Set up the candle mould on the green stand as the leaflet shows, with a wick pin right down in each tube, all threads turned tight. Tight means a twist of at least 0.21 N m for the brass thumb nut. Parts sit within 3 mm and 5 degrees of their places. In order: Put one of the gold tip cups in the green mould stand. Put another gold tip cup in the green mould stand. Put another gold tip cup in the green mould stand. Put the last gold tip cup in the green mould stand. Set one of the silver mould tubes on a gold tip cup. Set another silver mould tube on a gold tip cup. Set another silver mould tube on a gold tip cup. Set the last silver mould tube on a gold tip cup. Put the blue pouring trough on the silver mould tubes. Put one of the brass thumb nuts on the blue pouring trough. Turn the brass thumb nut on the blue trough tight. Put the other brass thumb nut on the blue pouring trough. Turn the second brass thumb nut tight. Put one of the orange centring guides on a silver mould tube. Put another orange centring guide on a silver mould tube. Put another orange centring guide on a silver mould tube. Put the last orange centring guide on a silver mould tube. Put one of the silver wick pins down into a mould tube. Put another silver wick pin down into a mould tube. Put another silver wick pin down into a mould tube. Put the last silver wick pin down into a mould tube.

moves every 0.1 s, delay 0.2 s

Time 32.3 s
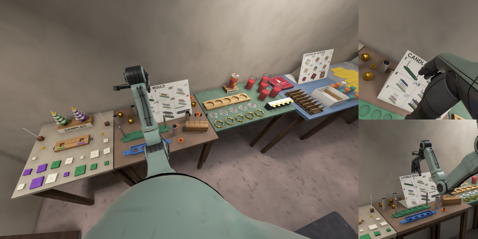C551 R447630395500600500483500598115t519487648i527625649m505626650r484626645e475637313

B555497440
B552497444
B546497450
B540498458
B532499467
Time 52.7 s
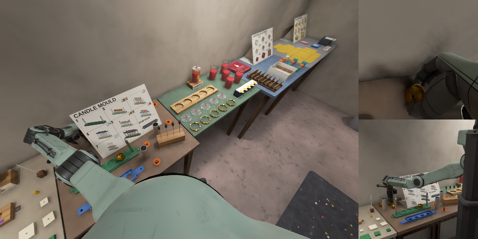C551 R341680358500600500512500599038t519527649i531583650m508584649r487549574e417610288

Rr500501497
R500499500r500501497
R498492499m500496499r500501497
R495483497501499500500t501511498r500501498
R489474490502496499500i499493499m500495499r500502498
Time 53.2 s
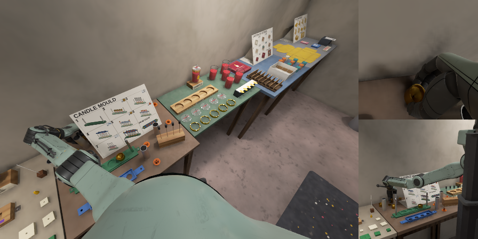C551 R341680358500600500512500599038t519527649i531583650m508584649r487550569e417610288

R485470483502493499500t501512498
R489469478501492499500
R496472474501492498500i499493498
R502475473501492497500
R511482472500493496500
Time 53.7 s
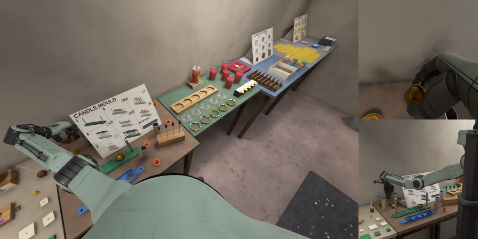C551 R335666352501600503503497600037t519527649i531583650m508584650r487552567e417613283

R518487473499494496500
R522491473499494496500
R526494475499493497500
R529497476499492497500
R532500479500491498500
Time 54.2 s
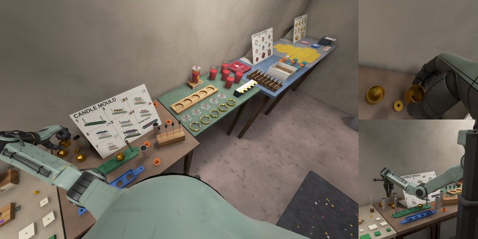C551 R343656335506600504488497599037t519527649i531583650m508584650r487552567e425630273

R535504482501490499500
R539507484501489499500
R542509485500489500500
R545510486499489501500
R548511487498488502500
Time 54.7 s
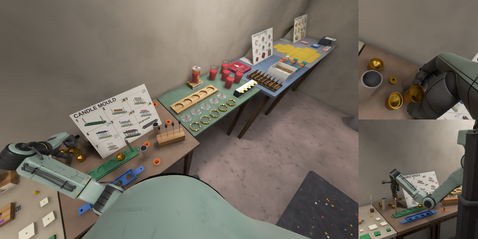C551 R360657325506600507471495596037t519527649i531583650m508584650r487552567e439645267

R551513490497488502500
R552516493497488502500
R550519496496488502500
R545520498496490500500
R538520500497492499500
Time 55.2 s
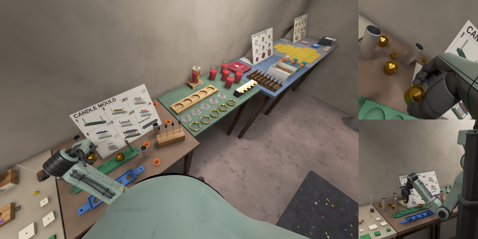C551 R389664318500600505448496585037t519527649i531583650m508584650r487552567e471662260

R525518501498494499500
R512514501
R505508500499499499500
hold
R500500500
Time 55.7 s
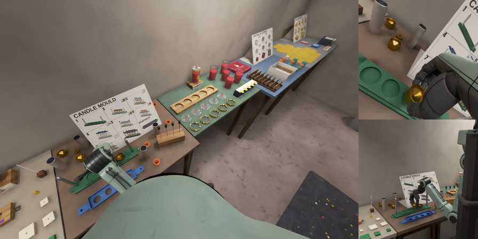C551 R403673318500600501439499579037t519527649i531583650m508584650r487552567e483665256

hold
R500500500
R500503500
R499507500
R499508500
R500507500
